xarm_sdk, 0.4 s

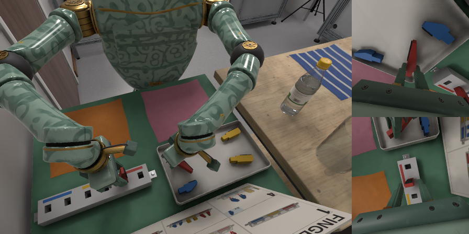R 617 -162 81, -4 24 -97, 99 17 0, 38. L 573 0 32, -23 -14 -96, 50 -87 1, 21. Base. Camera 835 -77 595, -59 16 -80, 21 98 4
right.set_servo_cartesian([616.6, -161.6, 81.4, -179.9, -14.4, 99.9])
right.set_gripper_position(294)
left.set_servo_cartesian([573.5, 0.1, 32.2, 179.4, 15.5, 29.7])
left.set_gripper_position(161)
base.move(0.0, 0.0, 0.0)

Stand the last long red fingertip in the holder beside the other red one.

right.set_servo_cartesian([602.4, -144.1, 140.8, -182.8, -17.0, 111.2])
left.set_servo_cartesian([565.7, 2.1, 75.7, 169.3, 14.8, 10.0])
left.set_gripper_position(3)
base.move(0.1, -0.1, 0.0)
